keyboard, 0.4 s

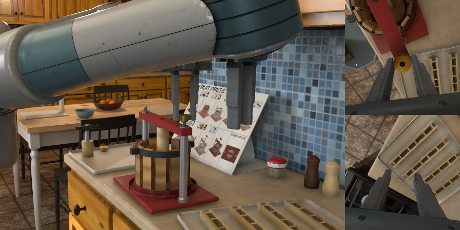R 136 156 794, 0 100 0, 58 0 81, 44. L 33 192 1042, 0 100 0, 97 0 22, 33. Base. Camera 443, 0 18 98, 100 -1 0

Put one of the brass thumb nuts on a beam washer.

L> f4 s1 e30 x33
